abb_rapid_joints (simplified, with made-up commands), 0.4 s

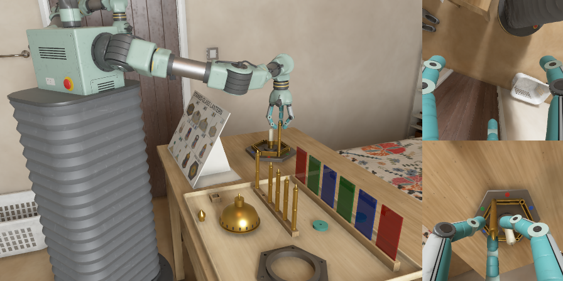R joints 59 59 -51 63 -145 111 63, 514 -560 935, 2 -1 -100, 20 98 0, 25, tips 0 -21 146, 18 11 147, -18 10 146. L joints 117 43 -91 114 -106 120 -136, 410 189 1204, 0 0 -100, -98 -22 0, 142, tips 0 82 147, 71 -41 147, -71 -41 147. Torso joints 437. Base. Camera -714 -1067 1371, 77 53 -35, 56 -83 -4
T_ROB_R: MoveAbsJ [58.7,59.2,-51.1,62.8,-145.3,111.1,63.3], v10, fine, tool0;
T_ROB_R: g_MoveTo 25.2;
T_ROB_R: Set_thumb [0.0,-20.6,146.4];
T_ROB_R: Set_index [18.0,10.6,146.5];
T_ROB_R: Set_middle [-17.6,10.1,146.3];
T_ROB_L: MoveAbsJ [117.1,42.9,-91.2,114.0,-105.9,120.4,-136.1], v10, fine, tool0;
T_ROB_L: g_MoveTo 142.1;
T_ROB_L: Set_thumb [0.0,82.0,146.6];
T_ROB_L: Set_index [71.1,-41.0,146.5];
T_ROB_L: Set_middle [-71.1,-41.0,146.5];
Set_torso [437.2];
Set_base [0.0,0.0,0.0];

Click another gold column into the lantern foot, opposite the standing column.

T_ROB_R: MoveAbsJ [59.3,66.4,-51.4,71.7,-143.0,115.3,61.7], v150, fine, tool0;
T_ROB_R: g_MoveTo 24.8;
T_ROB_R: Set_thumb [0.0,-20.4,146.3];
T_ROB_R: Set_index [17.7,10.6,146.6];
T_ROB_R: Set_middle [-17.5,9.9,146.3];
T_ROB_L: MoveAbsJ [117.2,42.9,-91.1,114.1,-105.9,120.5,-136.0], v10, fine, tool0;
Set_base [0.1,0.0,0.0];
